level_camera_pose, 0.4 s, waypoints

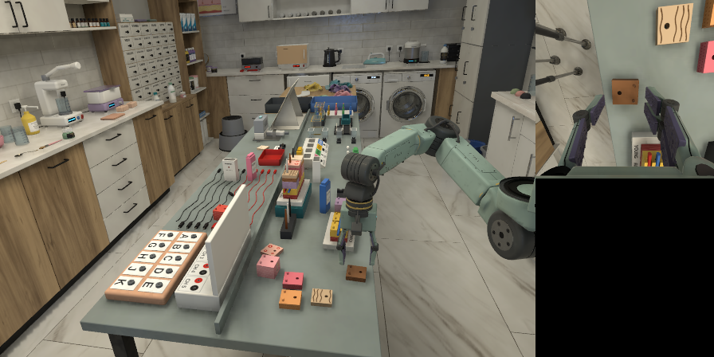R 198 570 788, 1 100 0, -96 1 29, 62. Base. Camera 631, -2 39 92, 100 6 0
R549642447501600500404501529062 B500500500

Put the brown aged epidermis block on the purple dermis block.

R550653447500600499404500529062
